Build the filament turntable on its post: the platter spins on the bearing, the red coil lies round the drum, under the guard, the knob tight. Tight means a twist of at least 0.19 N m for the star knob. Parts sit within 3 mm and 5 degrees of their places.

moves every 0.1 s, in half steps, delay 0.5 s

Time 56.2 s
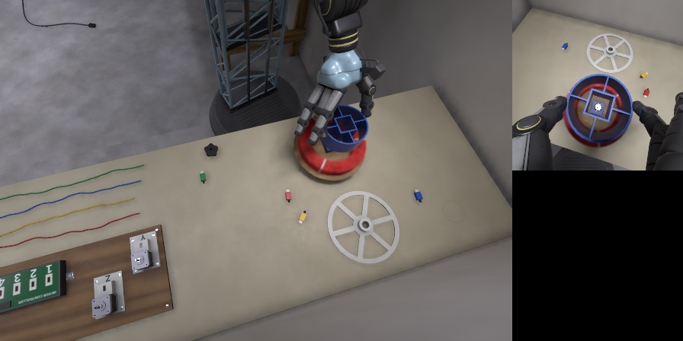C570 R561636338529583452414500449115t500434680i530626656m500572680r470625657e541463364

R500504502
R499512504500498498500
R498518502
R498520500
R500522502
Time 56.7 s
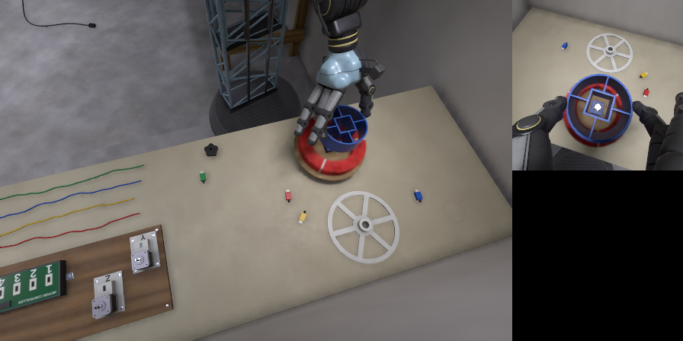C570 R561636338528583452414500449115t500434680i530626656m500572680r470625657e541463363

R500526502
R500534500
R498544500
R500542500
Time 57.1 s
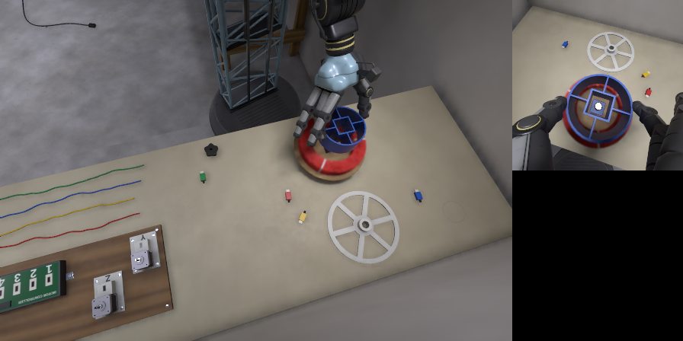C570 R561639338530582452414500448115t500434680i530626656m500572680r470625657e540467361

R500536500e514538487
R500528500e515530491
R500522502e506524491
R500520502
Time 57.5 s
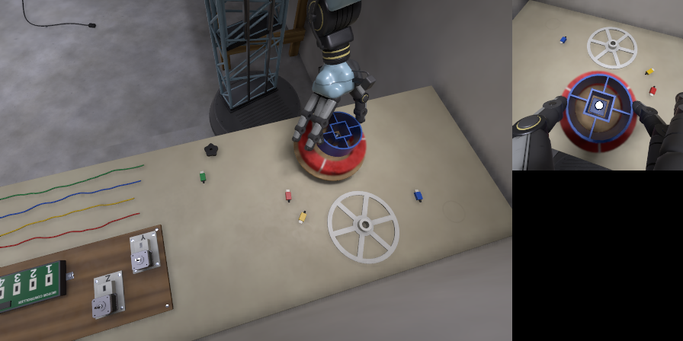C570 R561647338530582452414501448115t500434680i530626656m500572680r470625657e541475357

R500518500
R500510500
hold
hold
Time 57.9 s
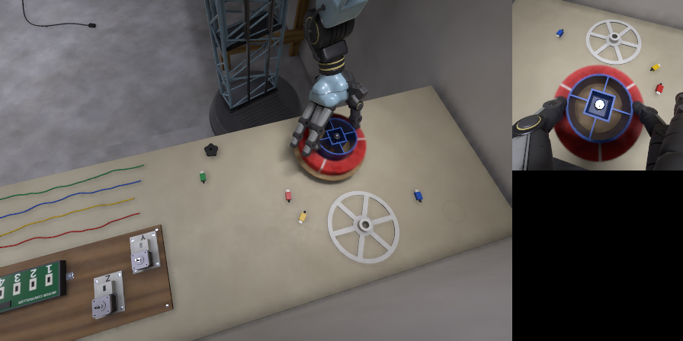C570 R561654338530582452414500448115t500434680i530626656m500572680r470625657e543482354

R500502500
Rt500504501m500495501
Rt500501500m500499500
Rt500499500m500501500
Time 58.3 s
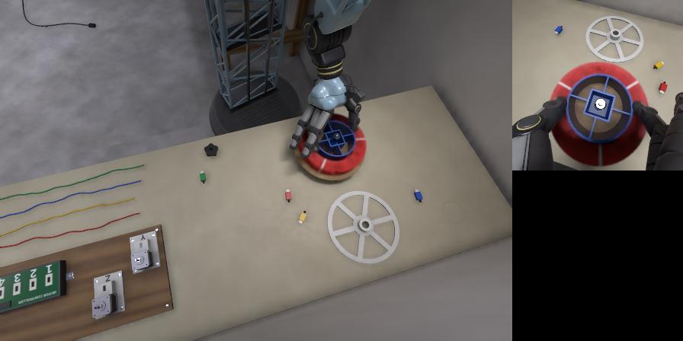C570 R561656338530582452414501448115t500434680i530626656m500572680r470625657e543485353

Rt500499500
Rt500498500m500501500
Rt500498500m500501500
Rt500496500m500505500
Rt500487499m500512500
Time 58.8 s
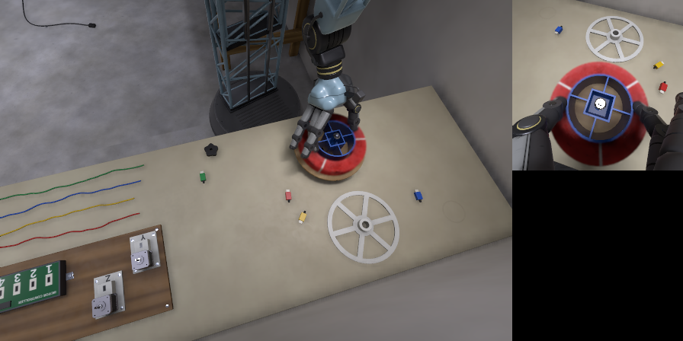C570 R561656338530582452414501448117t500433680i530626656m500573679r470625657e543485353

Rt500476496i500499501m500516499
R500500500t500478495m500508499
R500490500t500503497m500494499
R500476500t500514498m500489499
R502460491500498500500t500513499m500490499
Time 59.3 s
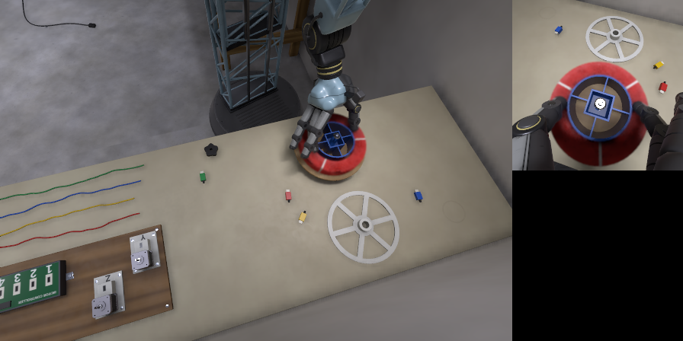C570 R561656338530582452414501448123t500431680i530626656m500577679r470625657e543485353

R507448474498496500500t500508499m500492500
R517452450498494500500t500505500m500491500
R526468424498492500500t500505500m500489500
R531482407498490500500t500505500m500489500e487484507
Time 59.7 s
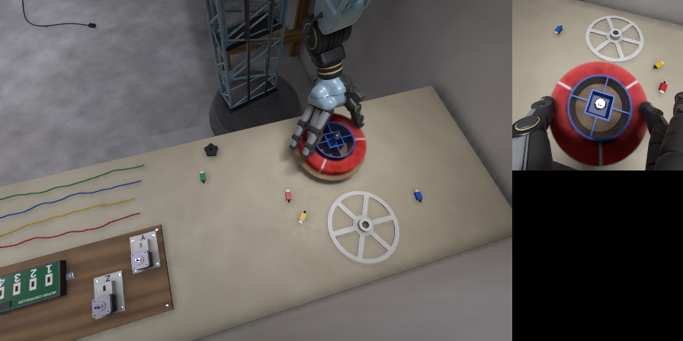C570 R561655338530582452414501448143t500417677i530625657m500583679r470625657e543483354

R532492402498488498500t500506500m500489500e485498499
R532498402496488499500t500506499m500489500e480512490
R531506405496490499500t500507500m500488500e476524482
R529518407498490498500t500507500m500488500e479538477
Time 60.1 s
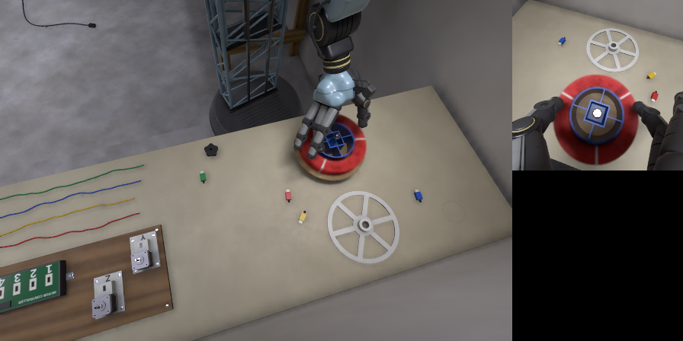C570 R564645331531582452416500445120t500428676i530625657m500571678r470625657e540473358

R529530409498490498500t500508500m500488500e476552472
R530538413496490499500t500508500m500488500
R527542417496490499500t500509500m500488500
R525542428496492499500t500509500m500495500
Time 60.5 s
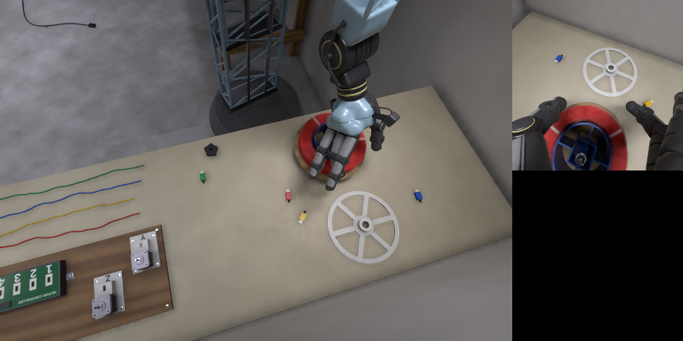C570 R571644309535581453421499438100t500435676i530625657m500558678r470625657e536475356

R519536441498494498500t500509500m500495500
R514528459498496498500t500510500m500496500
R509518474t500511500
R506512487t500507500m500499500
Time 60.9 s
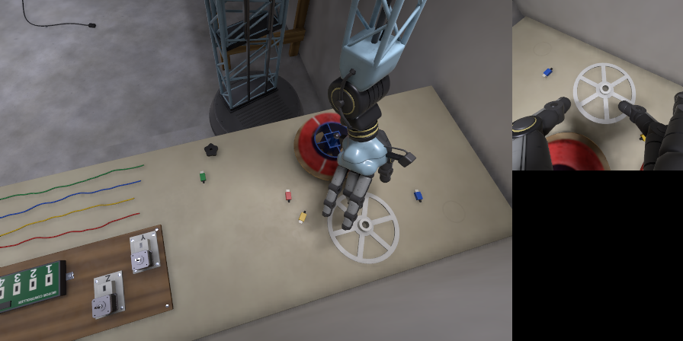C570 R578651290540580454426498432078t500442676i530625657m500544678r470625657e530487350

R503504493t500506499i500497502m500489498r500498502
R502502500500498500500t500501500i500500501m500499500r500500501
R500500500t500504500
hold
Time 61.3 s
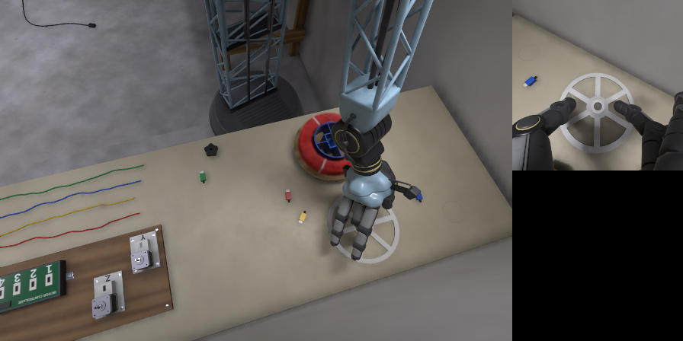C570 R582658278542579455429497429062t500452676i530625657m500538678r470625657e526498346

hold
hold
R500502500
R498514502
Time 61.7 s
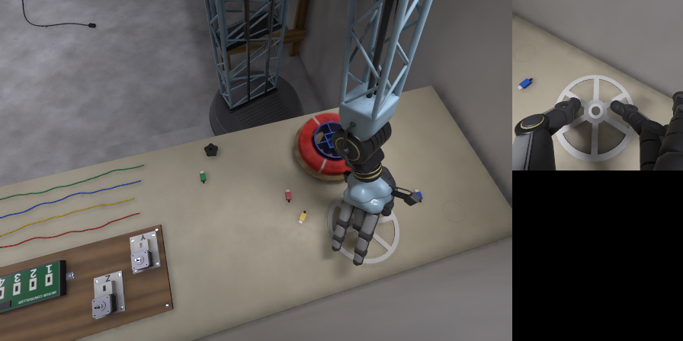C570 R582659276542579455430497429051t500458676i530623658m500532678r470624657e525499345

R498526502e507520497
R497540505500498500500e505534493
R497548505e504544491
R495548505
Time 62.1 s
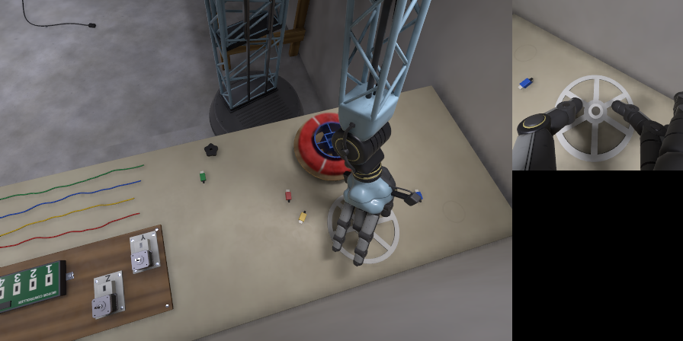C570 R582659276542579455430497429051t500461676i530624657m500535678r470624657e525499345

R498538502
R500528502
R500520500
R498510500
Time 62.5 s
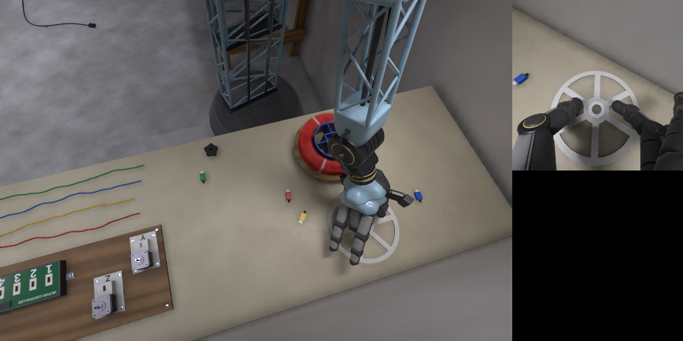C570 R582667277543579456431497428051t500461676i530624657m500535678r470624657e526506344

hold
hold
R500500500
Rt500508500i500502498m500496500r500502498
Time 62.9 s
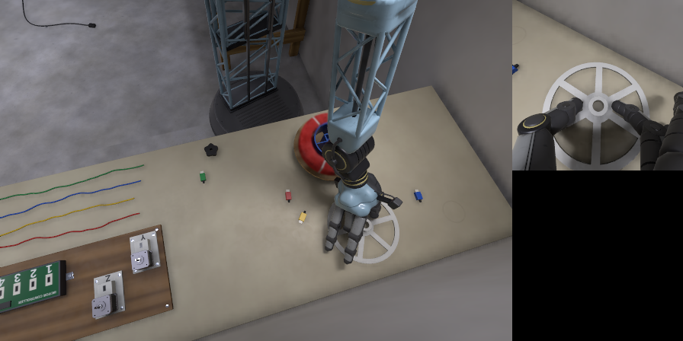C570 R582674277543579456430497428051t500461676i530624657m500535678r470624657e527512343

Rt500509500m500492499
hold
Rt500509499m500492498
Rt500509499m500493498
Ri500500501m500493498
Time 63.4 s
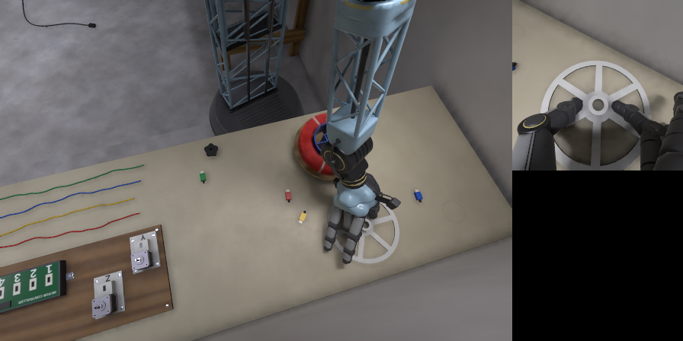C570 R581675277543579456430497428051t500462676i530624657m500535678r470624657e527513343

Rm500492498
hold
hold
Rm500490497
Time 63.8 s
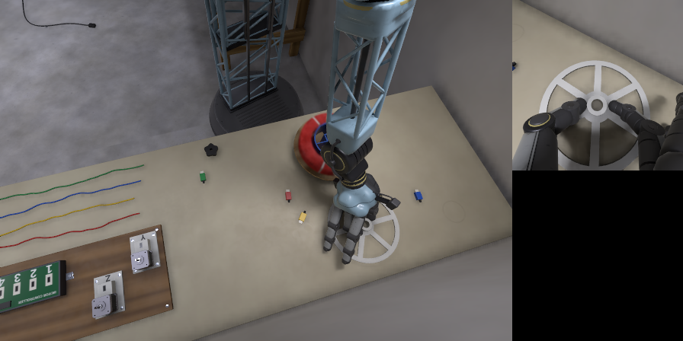C570 R581675277543579456430497428036t500471676i530626655m500530678r470626655e527513343

Rt500505499
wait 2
R500488500
R500474500
R500456500
R499444506
R495428517500502500500e503428516
R490420532500504500500e513412524
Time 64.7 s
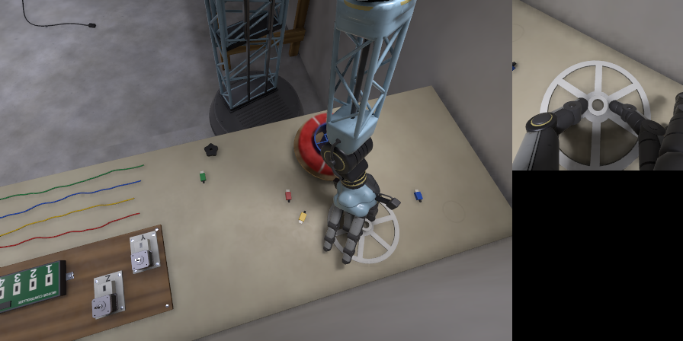C570 R581674277543579456430497428032t500472676i530626656m500528677r470626655e527512343

R483420552500508500500e522406530
R479428571500510500500e527410534
R473442583500512500500e531420535
R472454589500512500500e535434534
